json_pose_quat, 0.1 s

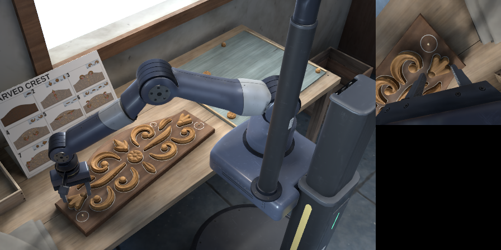R 378 537 51, 0 0 -100, 37 93 0, 66. Base. Camera -435 801 1136, 53 -48 -70, -67 -74 0
{"arm": {"position": [0.378, 0.537, 0.051], "rotation": [0.000, 0.186, 0.982, -0.002], "gripper": 0.066}, "base": [0.000, 0.000, 0.000]}

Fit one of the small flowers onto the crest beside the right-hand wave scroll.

{"arm": {"position": [0.378, 0.527, 0.073], "rotation": [0.000, 0.193, 0.981, -0.002], "gripper": 0.046}}
